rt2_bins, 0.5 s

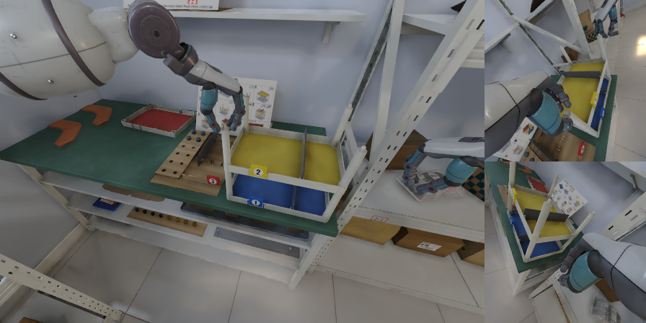R 522 -454 234, 1 1 -100, 93 38 1, 6, tips 22 46 152, 29 71 154, 6 74 154. L 665 39 325, 0 -1 -100, -48 87 -1, 23, tips 21 -34 152, 34 -77 154, 9 -78 154. Base. Head -1 42. Camera 214 -2 594, 74 -1 -67, -2 -100 0

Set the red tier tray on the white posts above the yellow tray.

0 182 187 138 143 118 81 233 128 128 128 129 128 128 128 128 128 173 83 142 127 114 128 195 128 126 129 127 127 129 128 128 128 128 128 128 128 128
